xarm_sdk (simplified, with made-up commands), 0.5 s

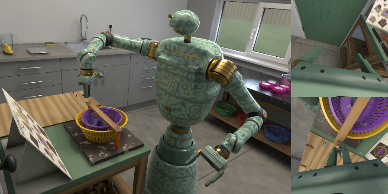R 527 -269 175, 0 0 -100, 79 62 0, 17. L 365 388 34, 86 -18 -48, -13 -98 13, 110. Base. Camera 1056 753 677, -63 -67 -40, -75 66 9
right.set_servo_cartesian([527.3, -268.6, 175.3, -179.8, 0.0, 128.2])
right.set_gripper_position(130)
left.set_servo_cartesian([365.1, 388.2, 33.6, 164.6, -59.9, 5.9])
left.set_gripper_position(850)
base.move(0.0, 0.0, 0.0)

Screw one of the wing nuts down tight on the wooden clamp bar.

right.set_servo_cartesian([519.7, -256.8, 162.7, -180.2, 0.0, 128.2])
right.set_gripper_position(63)
left.set_servo_cartesian([365.1, 388.3, 33.6, 164.6, -59.9, 5.9])
base.move(0.1, 0.1, 0.0)
